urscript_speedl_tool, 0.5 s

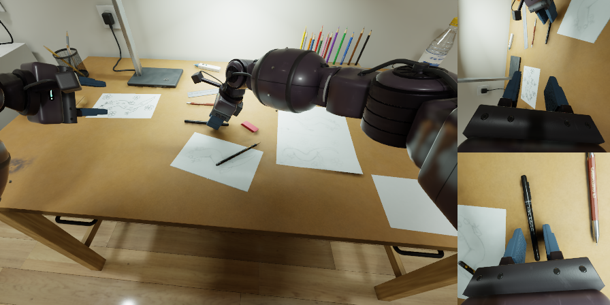R -43 427 517, -45 89 5, 12 1 99, 32. L -268 248 370, 47 54 69, -6 80 -59, 43. Camera 446, 0 75 67, 100 0 0

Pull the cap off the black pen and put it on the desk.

speedl(in_tool([0.000, 0.000, 0.000, 0.00, 0.00, 0.00]), a=5) # right
rq_move(255) # right
speedl(in_tool([0.000, 0.000, 0.000, 0.00, 0.00, 0.00]), a=5) # left
rq_move(140) # left
